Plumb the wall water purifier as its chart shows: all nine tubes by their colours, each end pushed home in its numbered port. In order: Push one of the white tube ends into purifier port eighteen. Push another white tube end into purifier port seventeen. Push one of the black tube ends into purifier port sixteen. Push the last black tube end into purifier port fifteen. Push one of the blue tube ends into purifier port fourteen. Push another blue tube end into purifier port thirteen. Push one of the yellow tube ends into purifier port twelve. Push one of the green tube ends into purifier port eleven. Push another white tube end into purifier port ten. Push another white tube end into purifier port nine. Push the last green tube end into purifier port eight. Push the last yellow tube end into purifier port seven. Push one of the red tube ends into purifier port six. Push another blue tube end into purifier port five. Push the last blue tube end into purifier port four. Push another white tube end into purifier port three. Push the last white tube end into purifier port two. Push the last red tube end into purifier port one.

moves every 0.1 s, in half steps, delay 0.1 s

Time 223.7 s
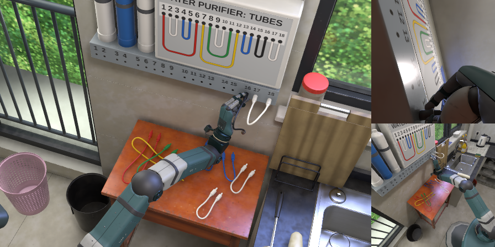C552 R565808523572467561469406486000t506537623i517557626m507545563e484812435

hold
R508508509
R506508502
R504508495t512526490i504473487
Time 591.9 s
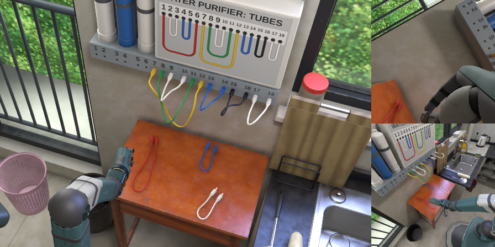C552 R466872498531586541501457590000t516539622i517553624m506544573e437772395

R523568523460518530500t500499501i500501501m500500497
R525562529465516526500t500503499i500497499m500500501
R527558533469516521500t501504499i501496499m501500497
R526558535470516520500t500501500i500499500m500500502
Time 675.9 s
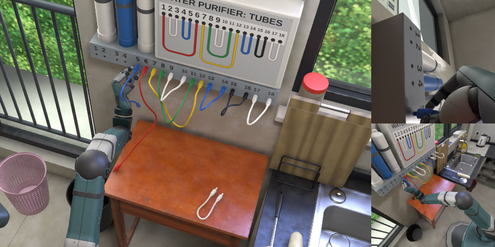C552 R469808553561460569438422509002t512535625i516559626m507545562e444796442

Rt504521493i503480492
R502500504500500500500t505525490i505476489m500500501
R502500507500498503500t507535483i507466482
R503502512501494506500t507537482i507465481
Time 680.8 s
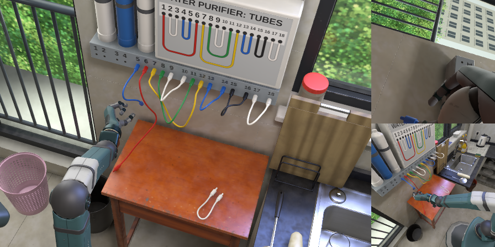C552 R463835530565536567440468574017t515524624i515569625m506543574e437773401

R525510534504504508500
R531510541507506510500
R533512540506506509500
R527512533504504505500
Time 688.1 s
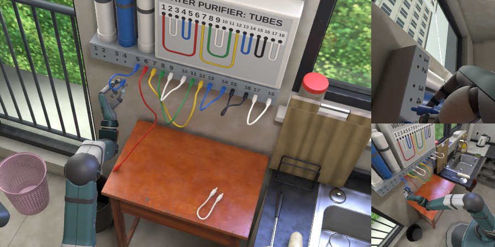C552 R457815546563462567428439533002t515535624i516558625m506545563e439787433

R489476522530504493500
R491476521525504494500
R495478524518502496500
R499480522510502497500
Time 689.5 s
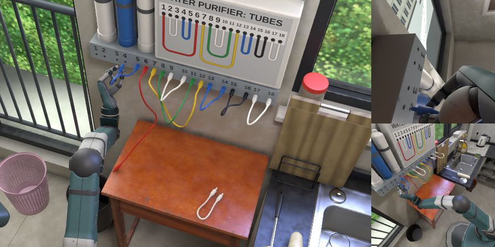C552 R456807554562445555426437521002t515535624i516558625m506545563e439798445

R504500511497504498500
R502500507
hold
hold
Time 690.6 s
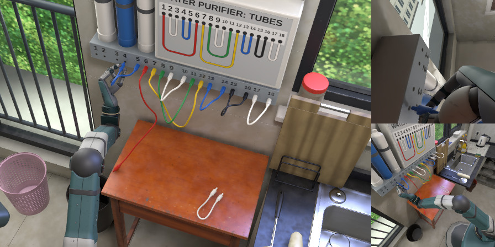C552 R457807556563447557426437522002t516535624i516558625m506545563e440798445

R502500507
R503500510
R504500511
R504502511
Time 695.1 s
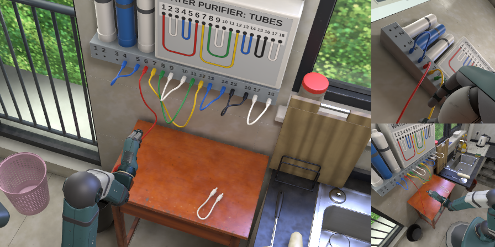C552 R477848507534540585512408538012t515528624i515566625m507543575e443776410

R611572446492524554500
R612572445495526556500
R612574445498528556500
R612574445501530556500
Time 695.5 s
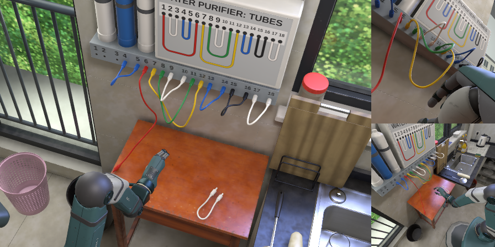C552 R497863496528555579551422536012t515528624i515566625m507543575e451777411

R612574442502532554500
R612576442505534554500
R612576442506536555500
R608576444511536556500
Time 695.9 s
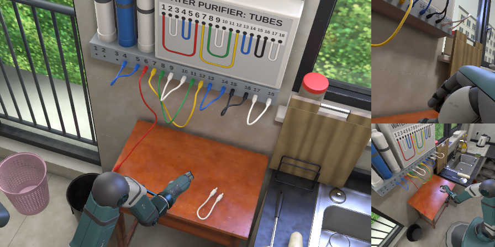C552 R517879485521562576583447520012t515528624i515566625m507543575e461781413

R603576447512538554500
R589574455513536552500
R576566462512532547500
R561554469509528537500
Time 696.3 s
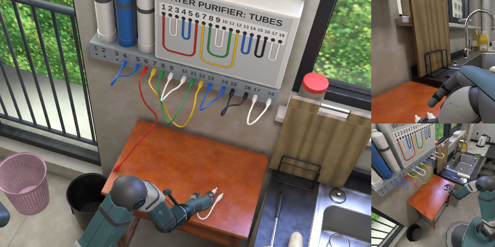C552 R535894476516561577598481494012t515528624i515566625m507543575e473787415

R551544473507522530500
R537532481506516522500
R525522487504512515500
hold
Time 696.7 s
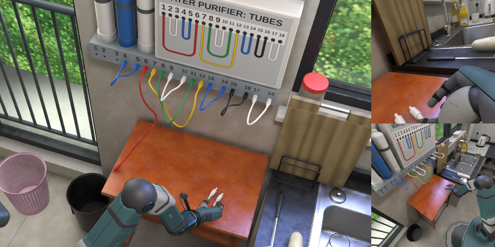C552 R544902472515560579598501480012t515528624i515566625m507543575e479791415

R506504495500502503500
R502500497
hold
hold
hold
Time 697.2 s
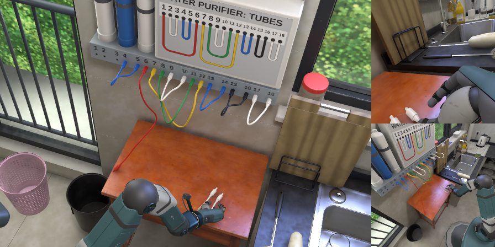C552 R545903471516560579597504478012t515528624i515566625m507543575e480792415

R505504506502500501500
R511508518t500499500i500501500
R520512530500498500500
R524516538498496499500t500498500
R521522536498496499500t500499500
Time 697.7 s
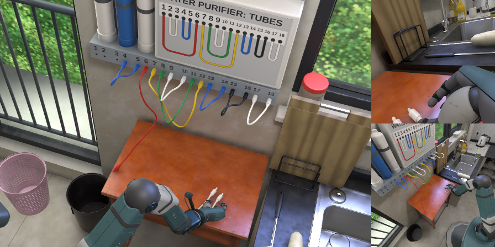C552 R547904475515559579598504479013t515527625i515567625m507543575e482794417

R515526529
R507524520501498498500
R503520512
R501516508500498500500
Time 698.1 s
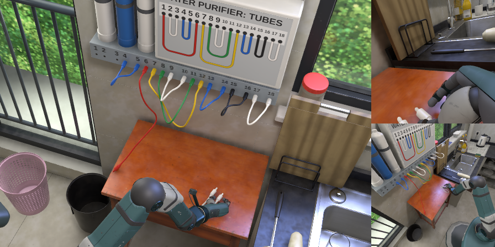C552 R551909481513559579598503481014t515526625i515567625m507543575e485800421

R501512506
R500508503
hold
hold
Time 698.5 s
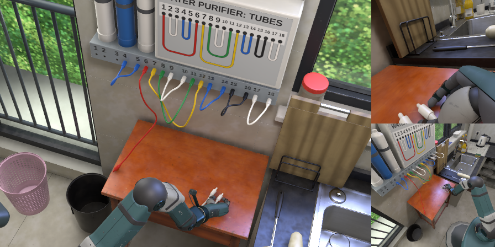C552 R551911482513559579598503482014t515526625i516567625m507543575e487802422

Rt500506500i499497501
hold
Ri500496500
Rt500505500i500493500
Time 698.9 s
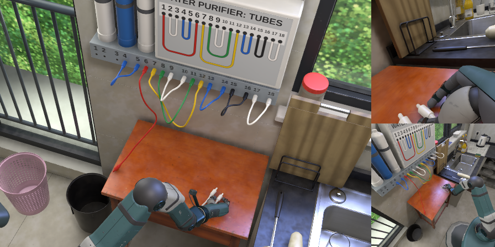C552 R551911482513559580598503482009t515530625i515565626m507543575e487802422

Rt500505500i501493500
Rt500500499i500493500
Rt500503499i500495498m500500499
Rt501507498i501492497m500500497
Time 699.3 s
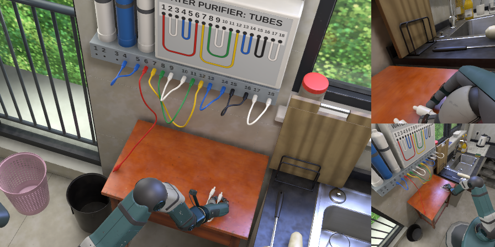C552 R551911482513559580598503482004t515533625i516561627m507543575e487802422

Rt501512497i501490496
Rm500500497
Ri501489497m500500497
Rt501511497m500500497
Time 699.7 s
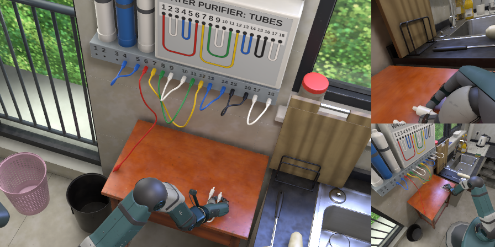C552 R551911482513559580598503482002t515534624i516560626m507544572e487802422

R498506499503502500500m500500497
R498508499508504499500
R497510498517506498500i502490496m500500497
R497510498522506494500
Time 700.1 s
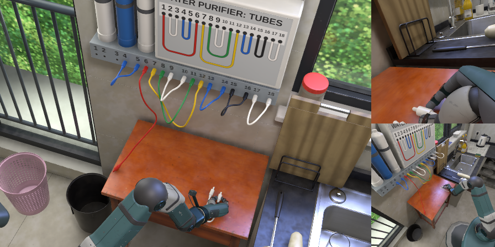C552 R551911482514557581598503481002t515534624i516559626m507544568e487803423

R497510498522506494500m500500497
R498508499518504496500
R498506499511502498500t500505499i501495499m500500499
Rt499500500i500499500m500500501
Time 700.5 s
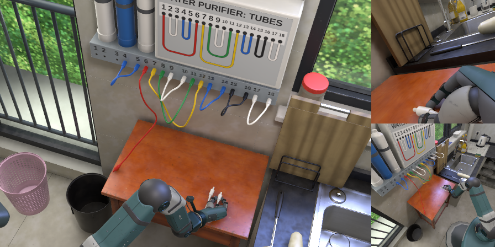C552 R551912482520544588597502477002t516535624i516560625m507544565e490808425

Rt500498500i500502500
Rt499496500i499504500
Rt499494500i499506500m500500502
Rt499494500i499506500m500500503
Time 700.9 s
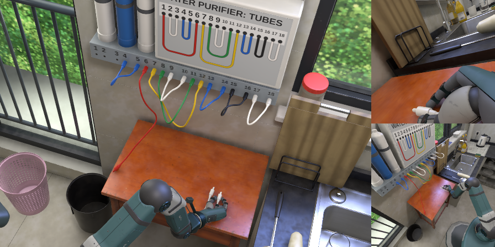C552 R551912482520542588597502477005t517532625i517561625m507544566e490809425

Rt498494500i498507500
Ri498506500m499500502
Rt498497499m499500503
Ri498505500m499500504
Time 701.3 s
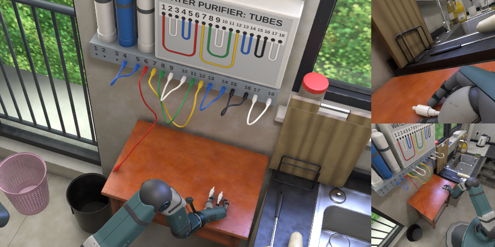C552 R551912482520542588597502477013t516527625i516565625m507544569e490808425

Rt499500500i499505501m500500506
Rt500505500i500499500m500500503
Rt500510499i500494499m500500499
Rt501512498i501491498m500500497
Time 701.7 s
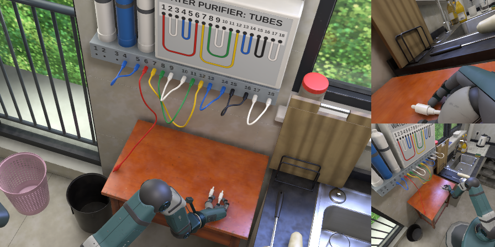C552 R551912482520542588597502477014t515526624i516566625m506543573e490808425

Rt500508498m500500497
R502498507m500500497
R506492512t499497501i499503501m500500497
R508496513t499496501i499504501m500500497
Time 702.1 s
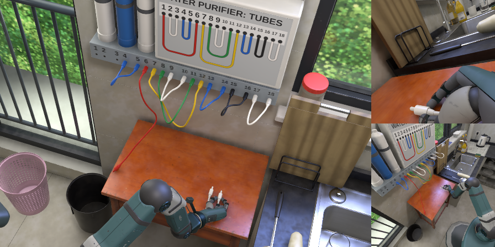C552 R551912482520542588597502477003t516534623i516561624m506543570e490808425

R504506505m500501500
R502510501m500500502
Rt500496501i500502501m500500503
Rt499496501i499502501m500500503
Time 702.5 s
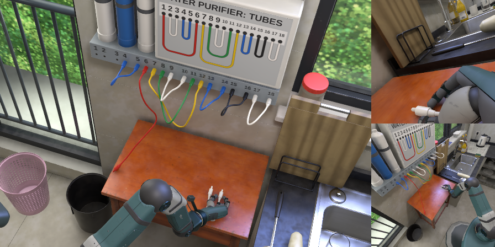C552 R552912484520542589597502477008t516531624i516564625m506544568e491809426

Rt499496501i499503501m500500504
Rt499496500m500500505
R500500500i499504501m500501505
Rt498497500i498504501m500501505
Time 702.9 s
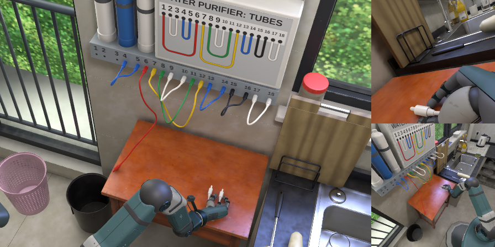C552 R552912484520542589597502477010t516528625i516564625m506543572e491809426

Rt499500500i498504501m499501504
Rt500502500
hold
hold
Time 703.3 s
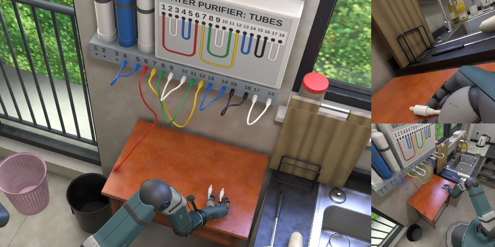C552 R552912484520542588597502477013t515526624i515566626m506544577e490809426

R502504501t500502500i499500500m500501500
Rt500505500i500494500m500500498
Rt500505500i501494500
Rt500505500i501493500
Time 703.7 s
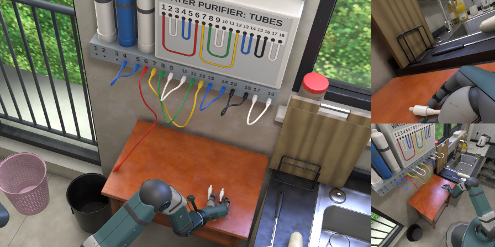C552 R552912484520542588597502477010t515529624i515565626m506544576e490809426

Rt500505500i501492499
Ri500498499
Rt500505499i501493498m500500499
Rt501511496i502487496m500500497
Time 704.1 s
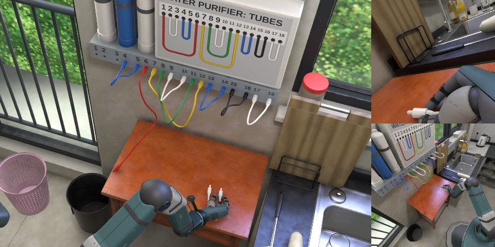C552 R552912484520542588597502477003t516533625i516560626m506544575e490809426

Rt501517494i503481494
Rm500500497
Ri503482493m500500497
R500498500m501500497
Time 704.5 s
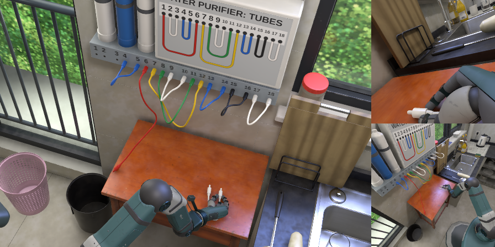C552 R552912484520542588597502477002t516534624i516558626m506544572e491809426

R498490499502500501500m501500497
R500482500
R500476500t501512496i502487495m500500497
R500478500t501508497i501491497m500500497
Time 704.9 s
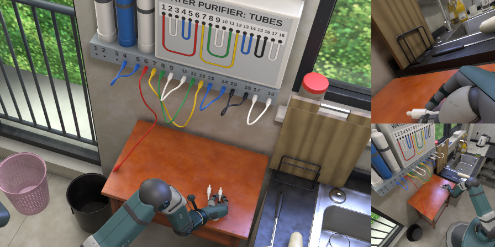C552 R552910484520542589597503477002t515534625i517557626m507544569e490807425

R500478500m500500497
R500484500t501509498m500500497
Rm500501498
hold
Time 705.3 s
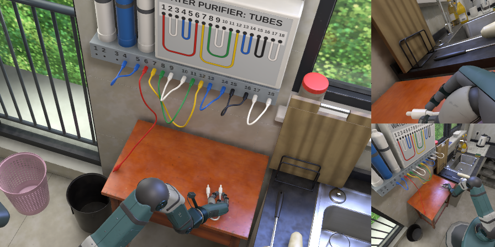C552 R552906484520542589597503477003t515532624i516557626m507544565e488804424

hold
R500512500502500501500
R500522500503502502500
R500526500
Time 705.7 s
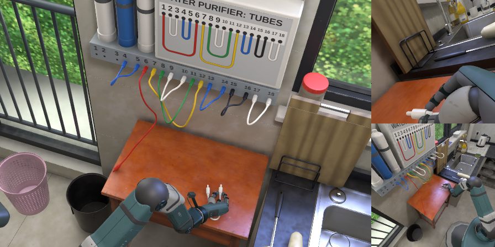C552 R552906484520541589597503477004t515532625i516557626m507545564e488805424

R500522500
R498514499
hold
hold
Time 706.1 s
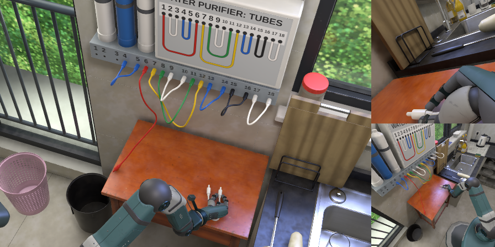C552 R552911484520541589597504476004t515532625i516557626m507545564e490808425

hold
Rt500505499i500496499
Rt500499500i500499500
Rt500498500i500502500
Rt500496500i500504500
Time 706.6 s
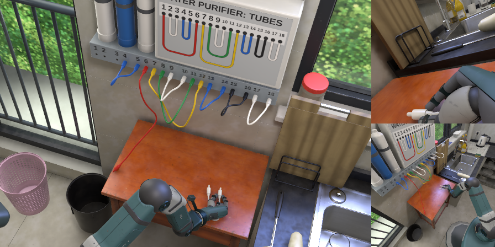C552 R552911484520541589597504476005t515532625i516558626m507545564e490808425

Rt500494499i499509499m500500502
Rt500496499m500498504
Rt500499500i499504500m500499503
Rm500498505
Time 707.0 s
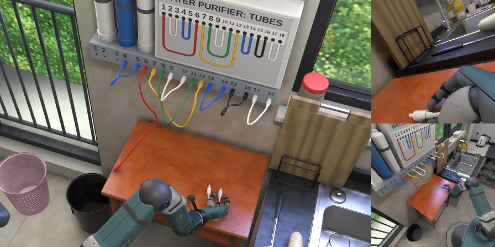C552 R552911484520541589597504476013t515526624i515565625m507544566e490808425

Rm500498504
Rm500499504
hold
Rm499501502
